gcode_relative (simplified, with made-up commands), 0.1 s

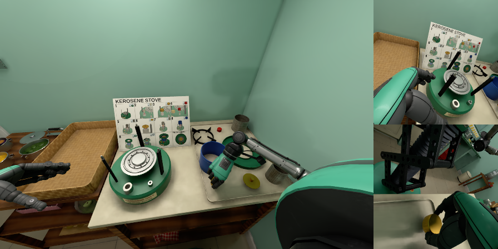R 308 -278 47, 14 11 -98, -51 86 2, 22, tips 15 20 124, 15 71 125, 6 43 69, -10 40 61, -21 40 55. L 400 218 241, -15 -79 -59, -99 11 10, 96, tips 15 12 123, 21 -106 124, 4 -106 125, -13 -107 122, -28 -104 102. Base. Head -23 35. Camera 108 -35 580, 72 -33 -61, -40 -92 2

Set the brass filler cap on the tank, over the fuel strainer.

T1 G91 G1 X3.2 Y18.7 Z12.6 A-0.1 B0.0 C-1.0 S7.0
T1 M100 (index) 0.4 -1.0 -0.1
T1 M100 (little) 0.1 0.1 -1.3
